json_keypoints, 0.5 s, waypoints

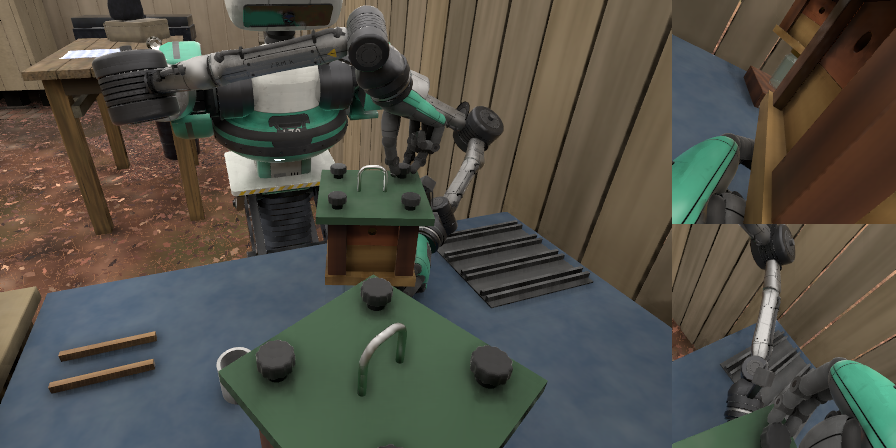R 440 121 256, 1 -1 -100, -35 94 -1, 19, tips 14 29 124, 24 63 126, 6 62 125, -10 40 63, -21 39 56. L 474 63 58, -1 -95 -30, -100 1 0, 78, tips 15 2 124, 24 -91 126, 5 -91 126, -10 -43 56, -22 -42 51. Base. Camera 994 -168 513, -82 26 -51, 30 95 0
{"right": {"points": [439.2, 121.7, 376.4, 446.9, 102.7, 256.6, 433.2, 138.8, 256.2], "thumb": [14.3, 29.2, 124.5], "index": [23.9, 63.2, 125.7], "middle": [5.8, 62.3, 125.3], "ring": [-9.9, 40.1, 62.7], "little": [-20.9, 39.4, 56.2]}, "left": {"points": [475.3, 177.2, 93.7, 425.3, 63.2, 57.4, 523.3, 62.3, 57.6], "thumb": [14.9, 2.0, 124.3], "index": [24.2, -90.9, 125.8], "middle": [5.4, -91.1, 125.7], "ring": [-9.9, -42.8, 55.6], "little": [-21.7, -41.9, 50.7]}, "base": [0.0, 0.0, 0.000]}

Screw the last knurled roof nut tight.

{"right": {"points": [439.5, 120.6, 377.1, 431.9, 111.8, 257.1, 447.0, 129.7, 257.1], "thumb": [17.3, 48.1, 118.5], "index": [22.2, 53.0, 122.8], "middle": [5.4, 54.6, 122.5], "ring": [-9.8, 41.0, 57.3], "little": [-21.1, 40.5, 52.2]}, "left": {"points": [475.0, 177.3, 93.7, 432.5, 63.1, 57.5, 516.0, 62.5, 57.6], "thumb": [17.9, -34.0, 122.3], "index": [22.2, -71.9, 124.8], "middle": [4.8, -73.2, 123.5], "ring": [-10.1, -42.6, 55.7], "little": [-21.2, -41.5, 51.0]}}
